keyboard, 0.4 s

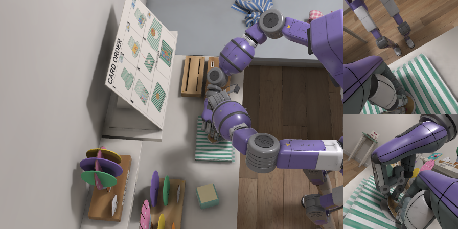R 18 1565 893, -12 89 -44, -23 -46 -86, 0, tips 21 44 80, 17 50 125, 6 44 74, -10 40 66. L 42 1554 869, -50 87 1, -87 -50 2, 0, tips 15 -41 124, 16 -54 125, 6 -45 63, -10 -43 56. Base. Camera 1596, -7 84 53, 100 9 0

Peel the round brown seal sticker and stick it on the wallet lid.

R> index 0 -1 0 L> d2 r3 z4 thumb 0 8 0 index -1 -8 0 middle 0 0 3 ring 0 0 2
